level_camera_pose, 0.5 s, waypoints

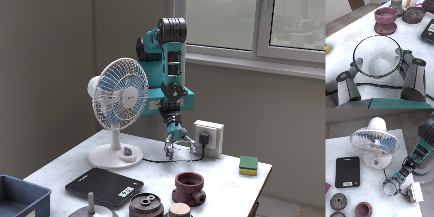R 82 678 1398, 19 48 -86, -98 0 -22, 70, tips 0 -45 122, 19 40 123, 0 40 123, -19 39 123. Camera 738, 1 34 94, 100 -2 0
R521670599519548414402500478070t500500500i500500500m500500500r500500500

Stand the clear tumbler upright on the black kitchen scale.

R521663600519549415402500478055t500523498i500485499m500485499r500486499
